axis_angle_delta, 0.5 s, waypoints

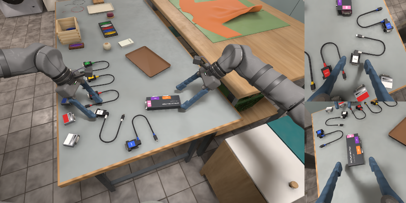R 563 -91 51, -10 62 -78, 99 15 0, 92. L 478 272 50, -3 -37 -93, -100 6 0, 62. Camera 95 6 600, 62 5 -79, 7 -100 0

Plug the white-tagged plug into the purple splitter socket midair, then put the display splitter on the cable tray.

right position: -0.3 2.1 -2.8; rotation: 0.01 -0.18 -0.98 0.7; gripper: 8.2
left position: -0.2 -1.2 -2.9; rotation: 0.31 -0.31 -0.90 0.1; gripper: 5.7
